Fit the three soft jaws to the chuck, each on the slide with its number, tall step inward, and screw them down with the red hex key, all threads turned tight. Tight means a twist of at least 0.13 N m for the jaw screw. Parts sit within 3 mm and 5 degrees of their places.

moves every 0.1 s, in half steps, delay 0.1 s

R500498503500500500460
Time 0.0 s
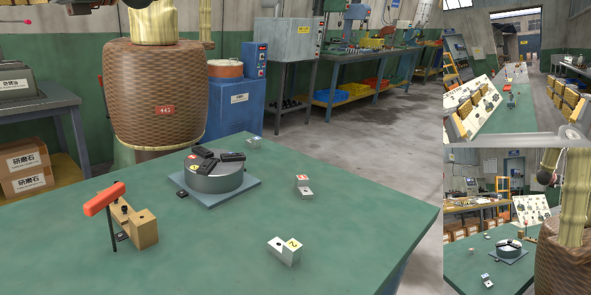C524 R404487377429507430430505571132e446398486

R507500510503500500460
R523502520506498498460
R549506538513496497500
R576512557520494497460
R595514571528492497460
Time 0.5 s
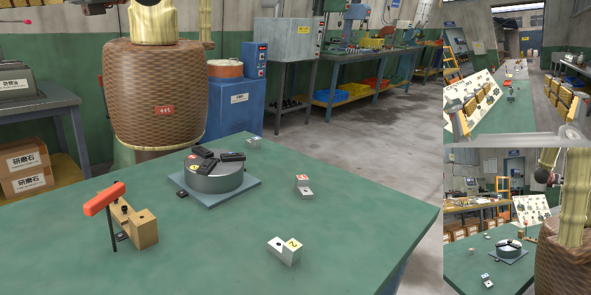C524 R412489383431513429428501570119e447396490

R600516575534490495460
R601518574536486495460
R601518574539484495460
R599518573541480494500e482466549
R599518573541478491500
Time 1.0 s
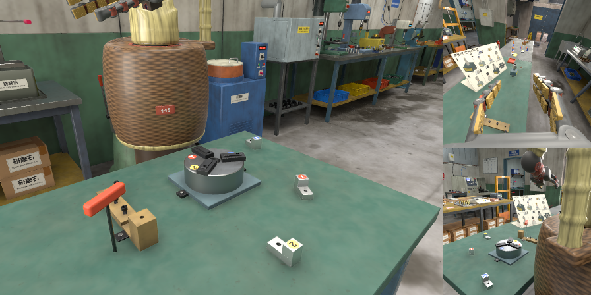C524 R440494404441538429420482558074e448385502

R597518574540474490500
R599520573540472490500
R600520572538470491500
R600520572537466489500
R599520573536464488500
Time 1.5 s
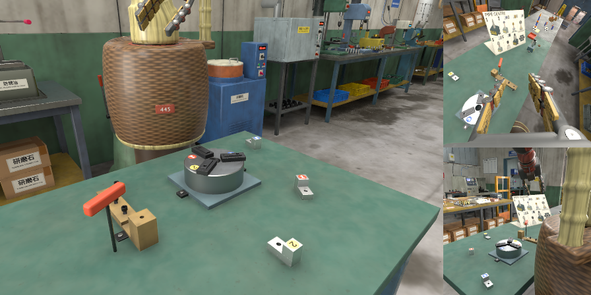C524 R467500424462566435408473527057e442376511

R599520573533464487500e477486513
R599520573530462487500
R600520575526462485500
R601522574523462485500
R600524572521462484500
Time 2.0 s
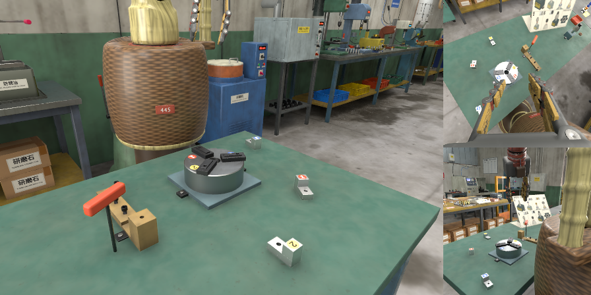C524 R494506444491584446403481487057e437372513

R599522573518464484500
R600522575516466485500
R593522570512470486500
R582524561510476487500
R558524546507482490500
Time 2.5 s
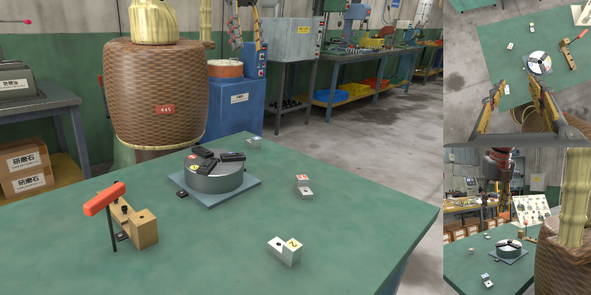C524 R521513463515589458410495457057e443372510

R532522526505488494500
R511514512
R501504504
hold
hold
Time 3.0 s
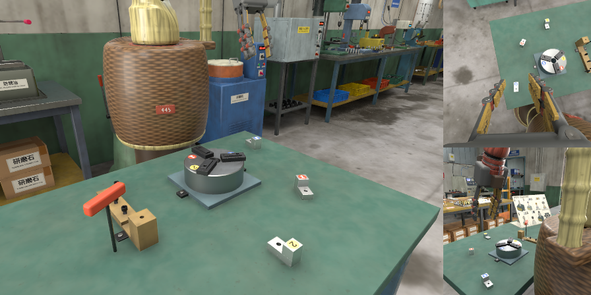C524 R527517468521590462413499451057e449374509

hold
hold
R498496501
R497494502
hold
hold
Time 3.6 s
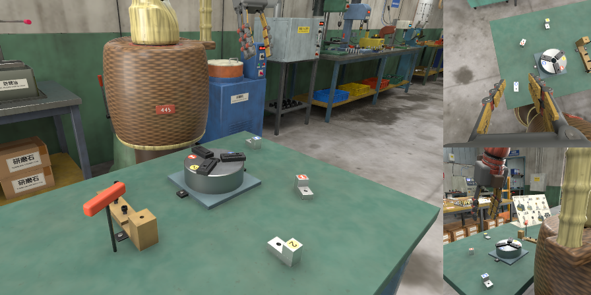C524 R527517468521590462413500451057e449374509

hold
R497500500
R497506500e498514501
R497516502e496524501
R495526504e498532501
R497534502e503538500
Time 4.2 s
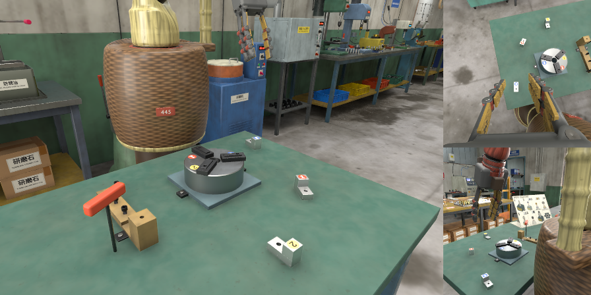C524 R527519468521590462413500451057e448376509

R497544500e506544498
R498552501e509550498
R498552501e506550498
R497546502e503548500
R496540501e500544500
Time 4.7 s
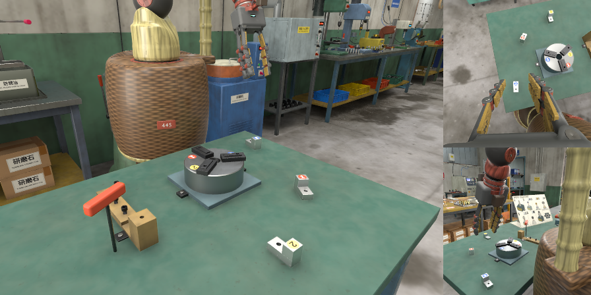C524 R527532468521590462413500451057e449389509

R496540501e502542499
R497540502e504542499
R497538502e502540499
R498538501e502540499
R498536501e502540499
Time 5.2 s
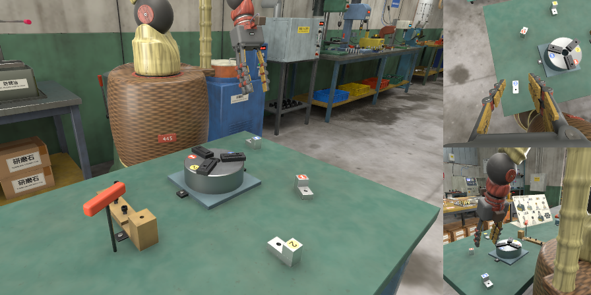C524 R527544468521590462413500451057e449400509

R498538501e502540499
R497538502e502542499
R496536501e500540500
R497536500e502538499
R498536501e504538499
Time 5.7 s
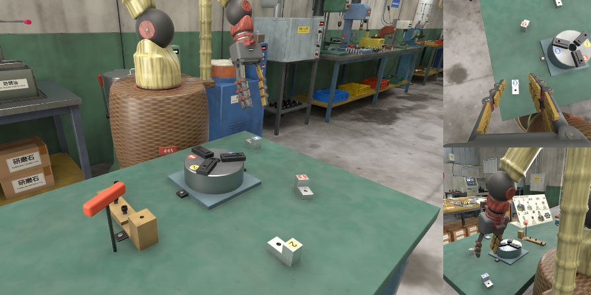C524 R527555468521590462413500451057e449412509

R497536502e503538500
R498534501e500538500
R498534501e500538500
R498534501e502538499
R497534502e502536499
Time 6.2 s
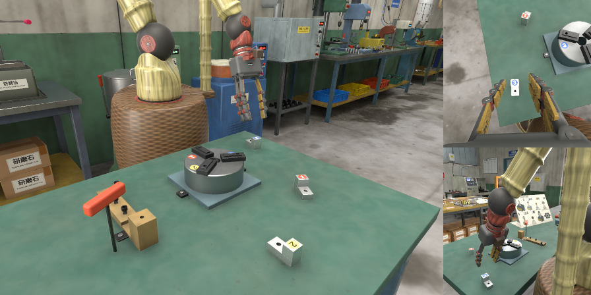C524 R527566468521590462413500451057e449422509

R497532502e502536499
R498528501e498532501
R497518500e493528500
R497508500e496516501
Re500506500
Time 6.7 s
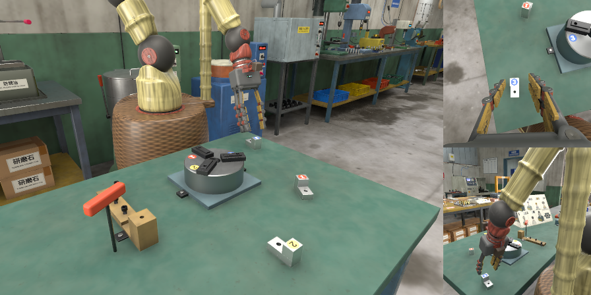C524 R527575468521590462413500451057e448432509

hold
hold
R503510508499502498486
R507520512
R506526511500502497500
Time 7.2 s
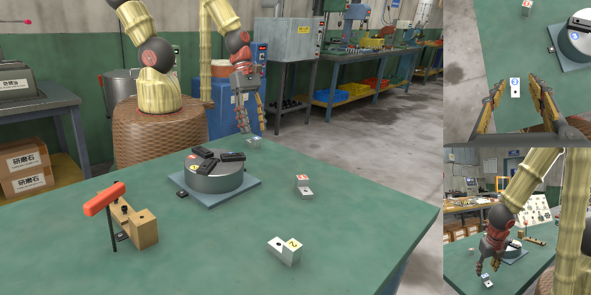C524 R528577469521590461412500452057e448433509

R502528506
R500530503
R497528502500500500500
R497524502
R497518502
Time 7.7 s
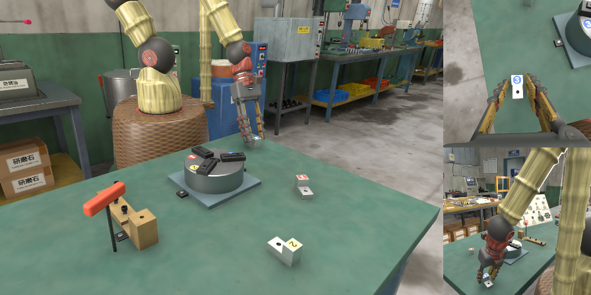C524 R529585470521590462412500452043e453438508

R497508500
hold
hold
R497498502500500500474
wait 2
R498496501
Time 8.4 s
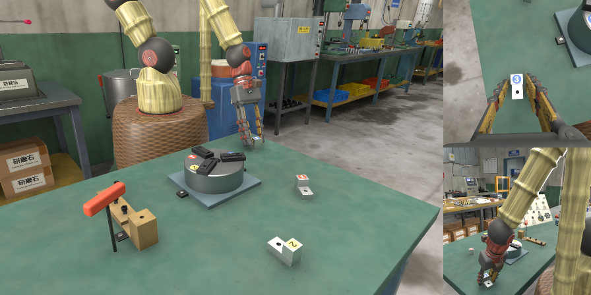C524 R529587470521590462412500452043e455440508

hold
hold
hold
hold
hold
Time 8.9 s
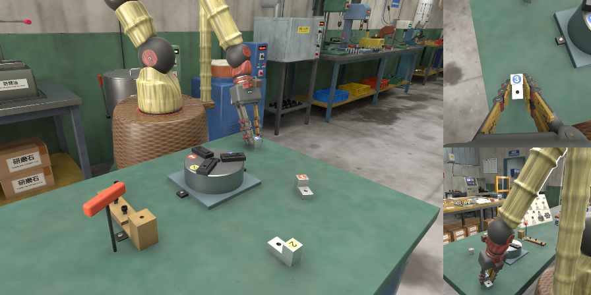C524 R529587470521590462412500452026e455440508

hold
hold
hold
R498490501
R497480500500502500500
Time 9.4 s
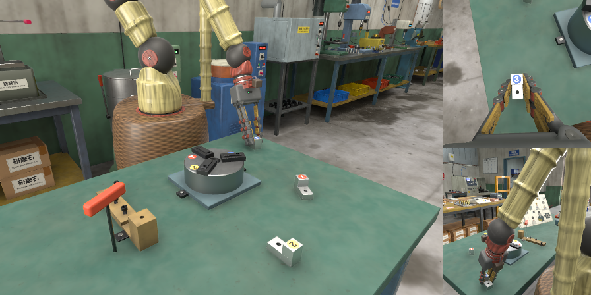C524 R529587470521590462412501452026e455440508

R494466492504510499500
R491458482507522500500
R485456464512536499500
R477460447514548499500
R469462430516564501500
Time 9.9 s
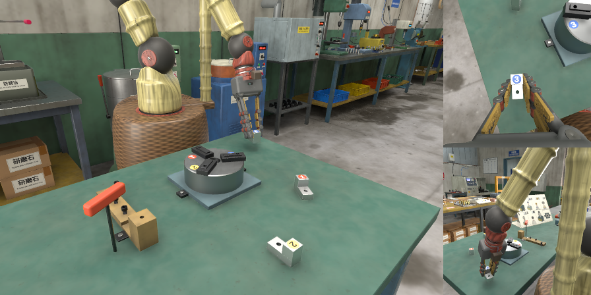C524 R527579465516592464406504467026e454433507

R465462418517580502500
R463460412514594505500
R461460409509602508500
R461460406503602513500
R461462406495600516500
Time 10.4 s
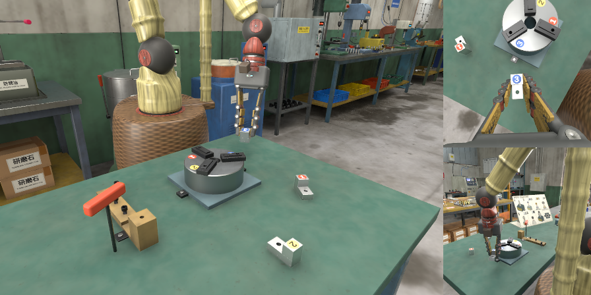C524 R518569443490597476409501542026e462429499

R461464406489596518500
R460466408485586519500
R464480420485568517500
R469498436485550514500
R481512465489528508500
